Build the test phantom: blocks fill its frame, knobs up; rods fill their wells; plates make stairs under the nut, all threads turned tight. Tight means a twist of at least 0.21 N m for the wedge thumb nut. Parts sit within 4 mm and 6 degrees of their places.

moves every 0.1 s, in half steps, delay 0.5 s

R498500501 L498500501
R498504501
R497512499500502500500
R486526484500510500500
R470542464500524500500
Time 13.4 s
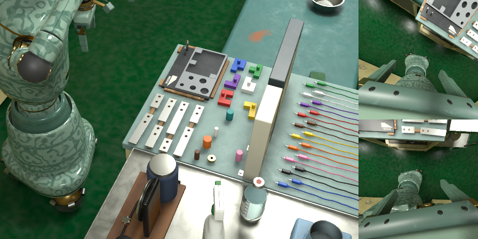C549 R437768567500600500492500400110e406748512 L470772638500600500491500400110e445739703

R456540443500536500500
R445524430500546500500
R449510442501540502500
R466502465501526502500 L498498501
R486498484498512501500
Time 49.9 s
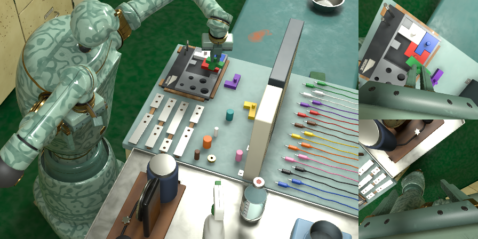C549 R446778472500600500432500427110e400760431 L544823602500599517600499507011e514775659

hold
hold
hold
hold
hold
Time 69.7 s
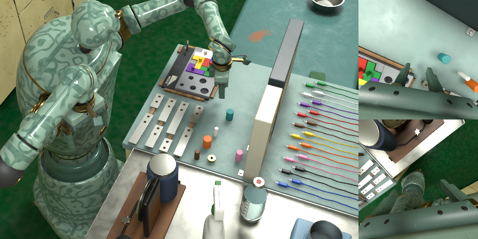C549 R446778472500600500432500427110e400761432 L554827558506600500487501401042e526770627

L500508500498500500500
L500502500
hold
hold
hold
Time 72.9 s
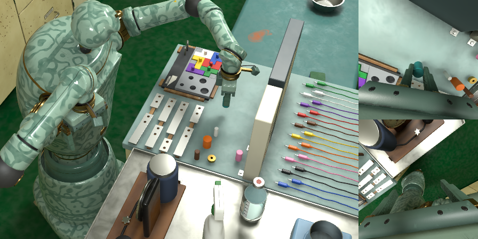C549 R446778472500600500432500427110e400761432 L552826556501600499482499402024e526770629

L477506540502508502500
L491508519
L498510506
L498508502
hold
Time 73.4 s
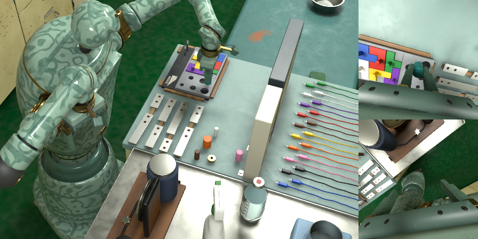C549 R446778472500600500432500427110e400761432 L537826584501600499466499406024e516772656

hold
L500498500
hold
hold
hold
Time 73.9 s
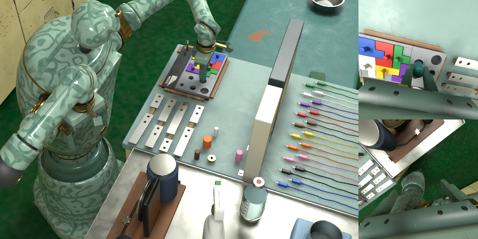C549 R446778472500600500432500427110e400761432 L535828588500600500464500407024e515773658

L500500498
L500504496
L500506498498500500500
L500508500
L500512500
L500514500
L500512500
L500510500
L500508500
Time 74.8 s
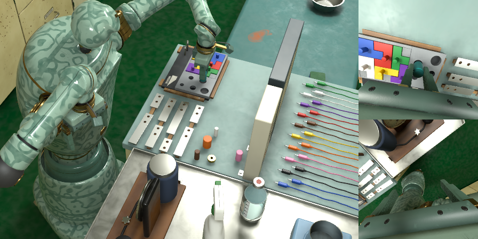C549 R446778472500600500432500427110e400761432 L536829587500600499464499407024e515774658

L500506500
hold
L500500500500500498500
hold
hold
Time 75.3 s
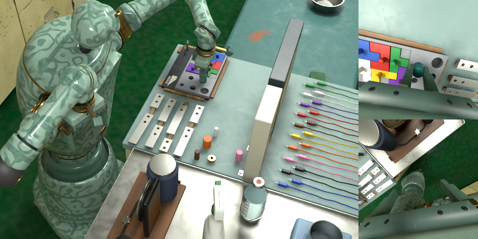C549 R446778472500600500432500427110e400761432 L536833587500600499464499407024e516775658

L500500500500500500510
L500500500500500500509
hold
hold
L498494500
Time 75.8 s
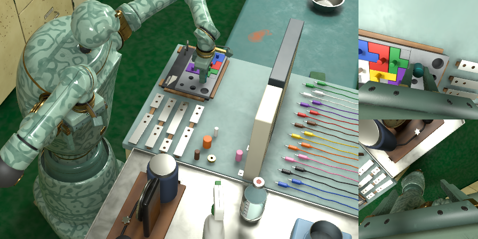C549 R446778472500600500432500427110e400761432 L536834587500600499464499407024e516775658

L498486500
L498474500
L498464500
L501468488
L504482466
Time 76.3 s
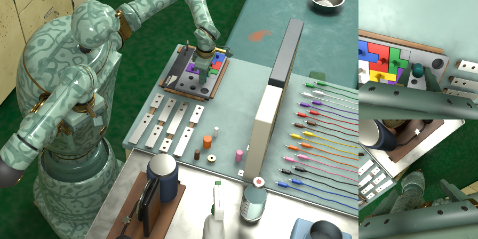C549 R446778472500600500432500427110e400761432 L536833587500600499464499407033e516775657

L509494434500500500497
L513500407
L516500387
L517498377
L517498375
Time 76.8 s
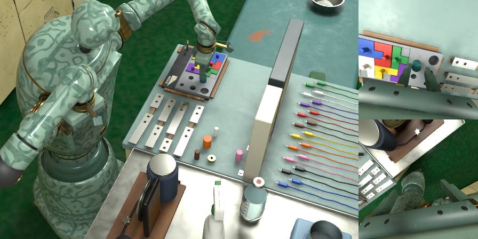C549 R446777472500600500432500427110e400761432 L536826584500600499464499407033e517772654

L517500373
L517500377
L516498385
L513500409
L508506438
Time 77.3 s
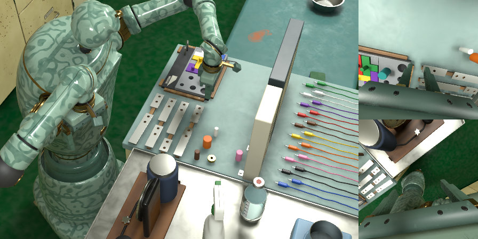C549 R446778472500600500432500427110e400761432 L540826554500600500464500407030e526769625

L504510468
L503512488
L502510498
hold
L500500502
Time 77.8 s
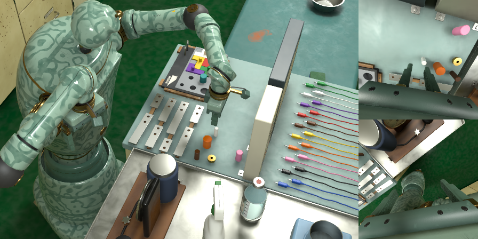C549 R446778472500600500432500427110e400761432 L544827527500600500464500407030e526770598

hold
hold
hold
L498510502
L498520502
L500526500502500500500
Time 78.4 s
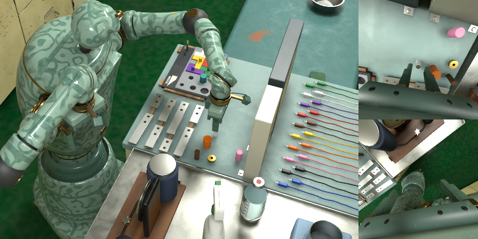C549 R446778472500600500432500427110e400761432 L544829525500600499464499407030e526772596

L500528500
L500522500
L500514502
L500506502
L498502500500500500470
hold
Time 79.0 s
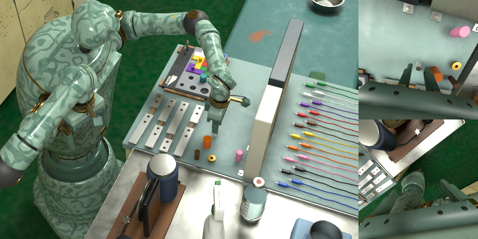C549 R446778472500600500432500427110e400761432 L544834525500600500464500407030e526774596

hold
hold
L500496500
L500488500
L500478502
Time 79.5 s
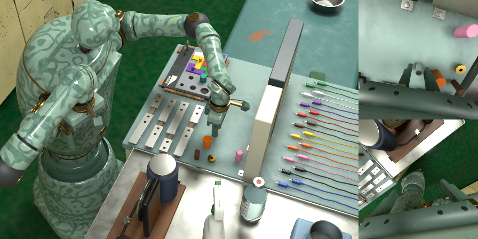C549 R446778472500600500432500427110e400761432 L544837525500600500464500407013e527776596

L498462502
L498450502
L498458502
L496476506
L488490523
L477498546
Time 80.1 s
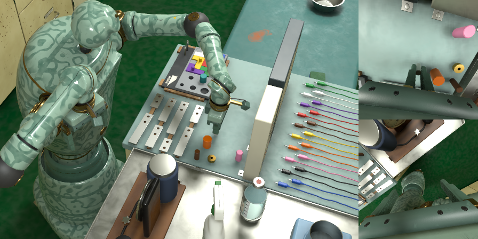C549 R446778472500600500432500427110e400761432 L544834525500600500464500407012e526773596

L460498575
L449498599
L442500612
L440500614
L439498618
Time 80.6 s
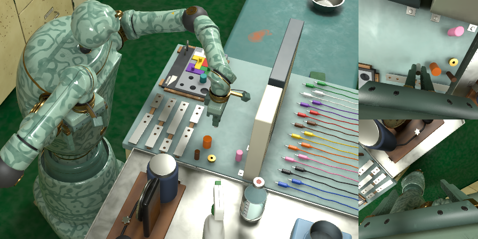C549 R446778472500600500432500427110e400761432 L543827529500600500464500407012e526769602

L441500616
L442500610
L447500598
L461502573
L477504544
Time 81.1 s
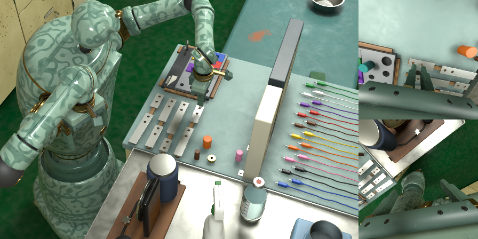C549 R446778472500600500432500427110e400761432 L529826556501600499464499407012e525768633

L488510521
L496512506
hold
L500502500
hold
